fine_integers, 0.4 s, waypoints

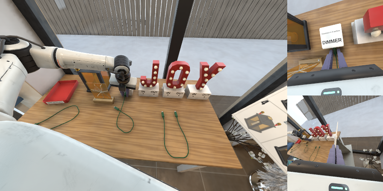R 462 -522 302, 54 68 -50, 47 -73 -49, 3. L 486 290 36, 21 21 -96, 29 -95 -14, 19. Base. Head 21 48. Camera 143 29 487, 62 24 -74, 37 -93 0
46201,-52181,30159,-22246,-3263,-9541,271,48648,29030,3560,-29132,-4108,-3532,1863,0,0,0,3750,8391

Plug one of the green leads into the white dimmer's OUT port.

46168,-52166,30215,-22220,-3229,-9511,22,46317,28237,7272,-28728,-6156,-3914,3356,0,0,0,3745,8392
